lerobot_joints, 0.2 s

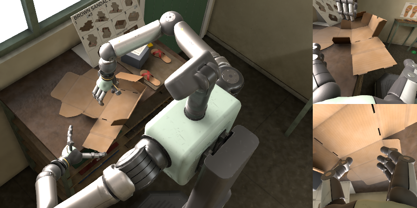R joints 96 18 -111 90 -69 2 74, 557 -75 954, 6 1 -100, 5 100 2, 62, tips 0 -41 145, 23 46 147, 0 39 147, -23 39 147. L joints 31 58 -70 91 -19 44 122, 457 132 897, 13 -97 -20, -99 -13 0, 126, tips 0 101 126, 23 -100 130, 0 -100 130, -23 -100 130. Torso joints 816. Base. Camera -224 608 2348, 34 -47 -81, -74 -67 8
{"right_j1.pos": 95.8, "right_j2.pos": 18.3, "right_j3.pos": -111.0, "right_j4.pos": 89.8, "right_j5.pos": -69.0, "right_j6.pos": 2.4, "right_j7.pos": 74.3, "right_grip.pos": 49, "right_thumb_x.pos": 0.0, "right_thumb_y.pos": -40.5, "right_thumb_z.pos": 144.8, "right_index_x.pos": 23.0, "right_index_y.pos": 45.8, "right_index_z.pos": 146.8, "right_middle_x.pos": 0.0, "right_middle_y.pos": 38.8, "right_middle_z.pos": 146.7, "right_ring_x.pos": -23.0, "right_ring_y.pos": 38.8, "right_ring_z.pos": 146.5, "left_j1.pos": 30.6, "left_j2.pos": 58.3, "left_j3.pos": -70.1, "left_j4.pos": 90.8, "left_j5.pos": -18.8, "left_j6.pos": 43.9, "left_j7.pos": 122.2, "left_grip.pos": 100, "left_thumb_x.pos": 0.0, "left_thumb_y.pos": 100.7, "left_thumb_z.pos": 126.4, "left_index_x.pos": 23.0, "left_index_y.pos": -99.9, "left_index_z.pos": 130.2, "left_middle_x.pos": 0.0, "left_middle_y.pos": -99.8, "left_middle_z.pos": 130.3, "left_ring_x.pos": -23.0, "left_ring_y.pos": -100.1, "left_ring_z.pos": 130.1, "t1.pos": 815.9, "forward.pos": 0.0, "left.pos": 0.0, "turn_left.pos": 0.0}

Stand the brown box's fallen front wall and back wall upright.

{"right_j1.pos": 100.3, "right_j2.pos": 19.2, "right_j3.pos": -111.8, "right_j4.pos": 92.0, "right_j5.pos": -71.1, "right_j6.pos": 8.2, "right_j7.pos": 85.7, "right_grip.pos": 36, "right_thumb_x.pos": 0.0, "right_thumb_y.pos": -30.8, "right_thumb_z.pos": 144.8, "right_index_x.pos": 23.0, "right_index_y.pos": 35.1, "right_index_z.pos": 146.8, "right_middle_x.pos": 0.0, "right_middle_y.pos": 31.5, "right_middle_z.pos": 146.7, "right_ring_x.pos": -23.0, "right_ring_y.pos": 31.6, "right_ring_z.pos": 146.5, "left_j1.pos": 30.6, "left_j2.pos": 58.2, "left_j3.pos": -70.2, "left_j4.pos": 90.6, "left_j5.pos": -18.8, "left_j6.pos": 43.9, "left_j7.pos": 122.1, "left_grip.pos": 100, "left_thumb_x.pos": 0.0, "left_thumb_y.pos": 101.5, "left_thumb_z.pos": 125.7, "left_index_x.pos": 23.0, "left_index_y.pos": -100.9, "left_index_z.pos": 129.4, "left_middle_x.pos": 0.0, "left_middle_y.pos": -100.5, "left_middle_z.pos": 129.7, "left_ring_x.pos": -23.0, "left_ring_y.pos": -100.4, "left_ring_z.pos": 129.8, "t1.pos": 816.9, "forward.pos": 0.0, "left.pos": 0.0, "turn_left.pos": 0.0}
